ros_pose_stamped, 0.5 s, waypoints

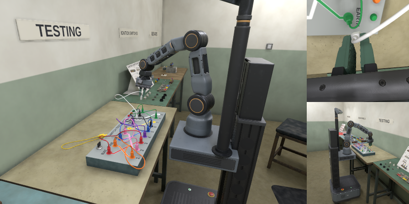R 429 -105 173, 13 11 -98, 95 27 16, 11. Base. Camera 35 958 532, 27 -90 -34, -96 -29 2
pose: {position: {x: 0.4289, y: -0.1047, z: 0.1728}, orientation: {x: 0.596, y: 0.798, z: 0.085, w: 0.021}}
gripper: {position: 0.0109}
base: {forward: 0.0000, left: 0.0000, turn_left: 0.000}

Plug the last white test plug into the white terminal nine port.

pose: {position: {x: 0.3480, y: -0.1184, z: 0.1457}, orientation: {x: 0.655, y: 0.729, z: 0.155, w: -0.128}}
gripper: {position: 0.0000}
